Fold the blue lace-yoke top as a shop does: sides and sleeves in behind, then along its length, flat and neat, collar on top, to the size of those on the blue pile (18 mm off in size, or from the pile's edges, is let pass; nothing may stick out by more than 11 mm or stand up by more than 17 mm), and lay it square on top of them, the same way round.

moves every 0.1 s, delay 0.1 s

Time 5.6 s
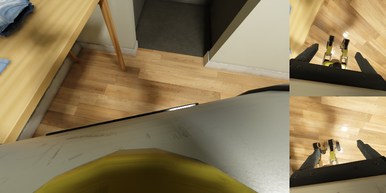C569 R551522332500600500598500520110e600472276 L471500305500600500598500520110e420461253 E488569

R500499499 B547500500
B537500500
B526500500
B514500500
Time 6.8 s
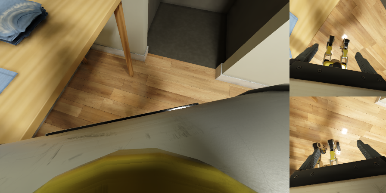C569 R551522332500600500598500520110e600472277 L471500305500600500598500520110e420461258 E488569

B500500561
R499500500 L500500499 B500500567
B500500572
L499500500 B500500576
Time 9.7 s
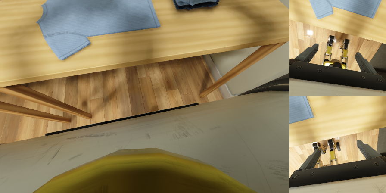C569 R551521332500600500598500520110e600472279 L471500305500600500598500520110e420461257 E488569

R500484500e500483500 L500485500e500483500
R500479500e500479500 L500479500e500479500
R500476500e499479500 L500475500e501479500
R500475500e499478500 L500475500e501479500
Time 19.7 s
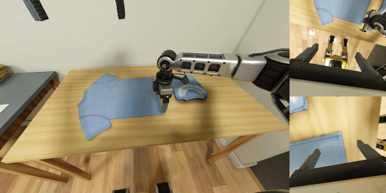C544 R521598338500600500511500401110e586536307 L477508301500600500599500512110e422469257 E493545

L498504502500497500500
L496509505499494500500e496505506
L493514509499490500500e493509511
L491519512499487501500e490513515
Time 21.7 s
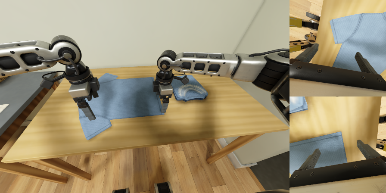C544 R521598338500600500511500401110e586536307 L450584316501600497472503596110e392525276 E493545

L491528492501478501500e492523490
L493523493501482501500e494519492
L494519493501485500500e495515492
L495514495501489500500
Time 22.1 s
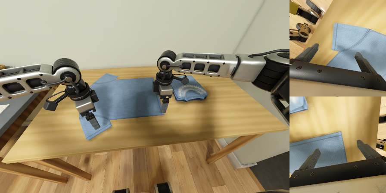C544 R521599338500600500511500401110e586535307 L446595313500600499444500583110e388535272 E493545

L497507497501493500500
L499504498
hold
hold
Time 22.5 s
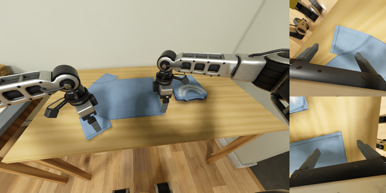C544 R521598338500600500511500401110e586536307 L445599312500600500437500578110e387538270 E493545

R500501500500500500472 L500501500500500500472
R500505500 L500505500
R500510500500500500469 L500510500499500500475
R500515501 L500514500
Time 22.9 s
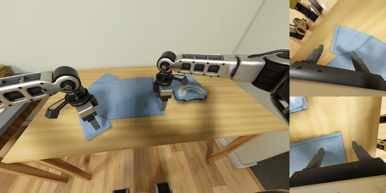C544 R521600338500600500511500401071e586536307 L445600312500600500437500578071e387539270 E493545

R500517502501500500487 L500517500500500500487
R501519502 L500519500
R501519502500500500488 L500519500500500500488
R501519502 L500519500
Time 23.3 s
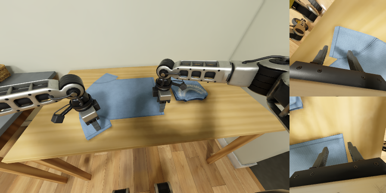C544 R522607339500600500511500401046e585539307 L445608312500600500437500578046e388542270 E493545

R500518502500500500492 L499518500500500500493
R500516501 L499515499
R500512501 L500512500
R500506501 L501507500
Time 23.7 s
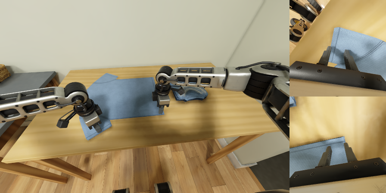C544 R522615339500600500511500401038e584543307 L445615312500600499437501578039e388545270 E493545

L500502500
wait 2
R500501500
R500502500 L500501500
R500504500 L500503500
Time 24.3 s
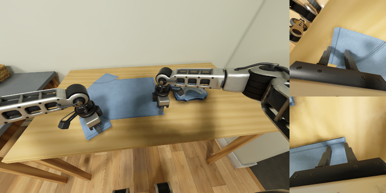C544 R522616339500600500511500401038e584544307 L445616312500600499437501578039e389546270 E493545

R500504500 L500504500
R500504500 L500504500
R500504500 L500504500
R500504500 L500504500
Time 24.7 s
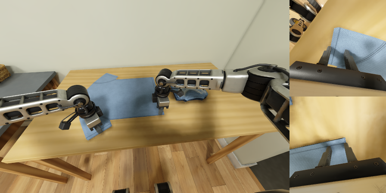C544 R522618339500600500511500401038e584545307 L445617312500600499437500578039e389546270 E493545

R500504500 L500504500
R500505500 L500504500
R500506500 L500505500
R500506500499500500495 L500505500500499500493
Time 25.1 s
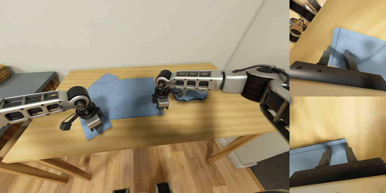C544 R522618340500600501511501401037e583545307 L445618312500600500437500578039e389547271 E493545

R500505500 L500504500
hold
hold
R501504499500500500494 L499504500500500500496
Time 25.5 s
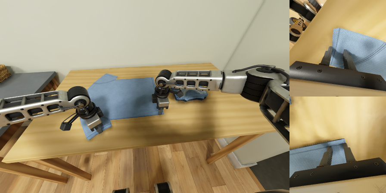C544 R522618340500600501511501401033e583545307 L445618312500600500436500577032e389547270 E493545

hold
R501504499499500500495 L499503500499500501494
hold
R501503499499500500495 L500504500500500500495
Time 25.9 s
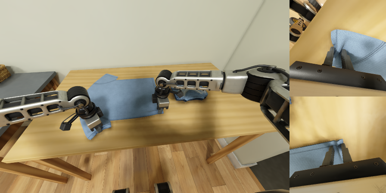C544 R522618340500600501511501401022e584545307 L445618312500600500436500577022e389547271 E493545

R501504499
R501504499499500499495 L500503499500500500494
hold
R501505499
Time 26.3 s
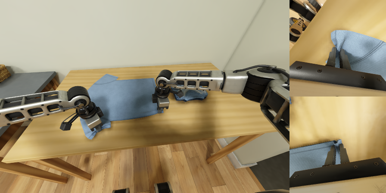C544 R522618340500600501512501401013e584545307 L445618312500600500437500577012e389547270 E493545

L499504500
R501505499499500500494 L499504500499500500494
hold
hold
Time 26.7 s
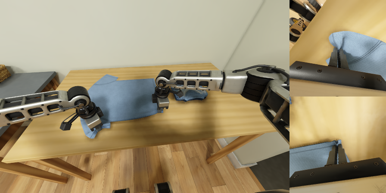C544 R522618340500600501512501401005e583545307 L445618312500600500437500577005e389547270 E493545

hold
hold
R501504498
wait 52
R501500497 L500499497
R501496495 L500495495
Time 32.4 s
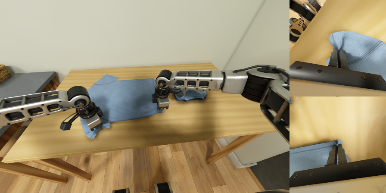C544 R522618340500600501512501401005e584545307 L445618312500600500437500577005e389547270 E493545

R501493494 L501493494
R501493492 L501493492
R501495490 L501495490
R501497489 L501496489
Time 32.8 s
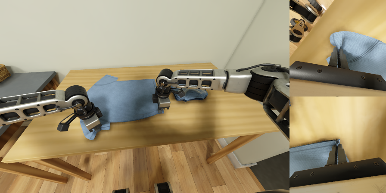C544 R522616337500600500512500401005e585544306 L445616309500600499437501577004e388546269 E493545

R501498487 L501498487
R502498485 L501498486
R502498484 L502499483
R502499482 L503499482
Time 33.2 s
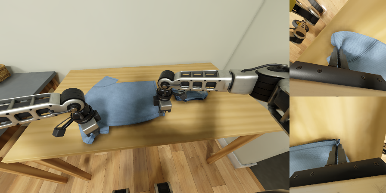C544 R523615331500600500512500401005e588544305 L446614304500600499436500577004e386545267 E493545

R502499481 L502499481
R503499480 L502499480
R502499479 L502499478
R502500478 L502499478
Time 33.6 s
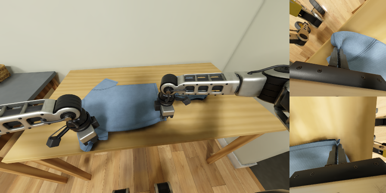C544 R524614323500600500512500401005e591544303 L447614296500600499437500577004e384546264 E493545

R502500478 L503500478
R503499479 L503500479
R503499480 L502500480
R502500481 L502500481
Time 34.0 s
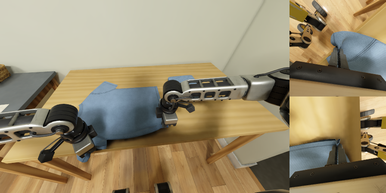C544 R525614314500600500511500401005e594544301 L448613286500600499437500577004e382546260 E493545

R501500483 L502500483
R501500486 L502500486
R501501491 L501500492
hold
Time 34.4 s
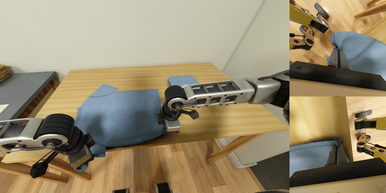C544 R525614307500600500512500401005e596545300 L449613279500600499436500577004e381547258 E493545

hold
hold
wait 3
R500498502499500500500 L500496502500502500500
R500496503498500500500 L499491505500504499500
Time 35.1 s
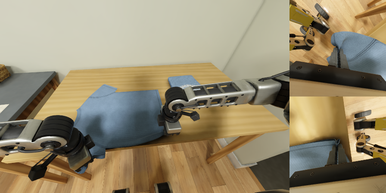C544 R526614306500600500511500401005e596545300 L449613278500600499437501577004e381547258 E493545

R499495504497500500500 L499489508499505499500
R499495504496500499495 L499489509498505499500
R499494506496500499500 L499488510497506498500
R500494506496500500500 L499487510497506498500
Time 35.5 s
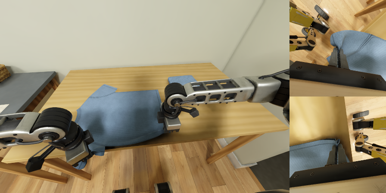C544 R525612307500600496512496401004e595544301 L449609281501600498442502581004e381545258 E493545

R500495506496500500500 L499487511497507498500e499489504
R500495506495500499500 L499488512496508498500
R499494506494500499500 L499487513496508498500
R499494507494500499500 L499487514496508497500
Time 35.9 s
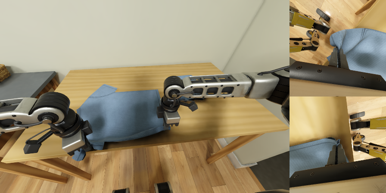C544 R525609310501599489511489401004e594543302 L448603286504600492451508587004e381540260 E493545

R499494507493500499500 L498487515495509497500
R499494508493500499500 L498487516494509498500
R499494508492500499500e492496505 L498486517493510498500
R499493509491500499500e490495506 L498486518492511497500
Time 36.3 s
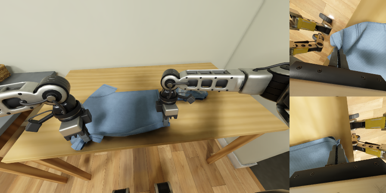C544 R525607313503598479511479403004e592542304 L447597292506599484463517591004e383538264 E493545

R499493509490500499500 L498487520491511497500
R499494509490500499500 L498488521491511498500
R499496509491500499500 L498491521491511499500
R499498508491500499500 L498495521492512499500
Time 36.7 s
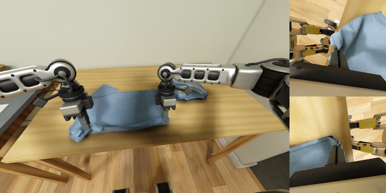C544 R524603317504594465511465407004e587541306 L446592301506595471479530593004e388537271 E493545

R499500507491500499500 L498499521492512499500
R500501507492500499500 L497503522491512499500
R500503506493500499500 L497508523491512500500e526498523
R500504506493500499500 L498511523492512500500e529493524
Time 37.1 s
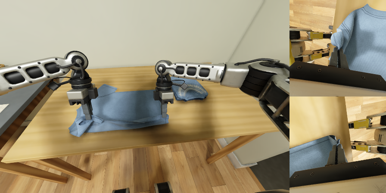C544 R524603320505588454510453412004e581542308 L445591310502591458496542590004e396537280 E493545

R500505505494500499500 L498512522493512501500e530494522
R499506504494500499500 L498513521494512501500e532498521
R499506504495500500500 L498512519495511501500e530497516
R500506503496500500500 L498513517496510501500e529500514
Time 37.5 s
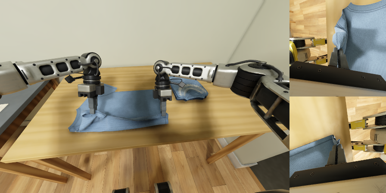C544 R524604322506584445509445417004e576544309 L444595320492585447512553584004e410535290 E493545

R500506502498500499500 L498514514497509501500e526503511
R500507502498500499500 L498514513497509501500e525509509
R500506503498500500500 L498513512498508501500
R500507501498500500500 L499515511498507501500
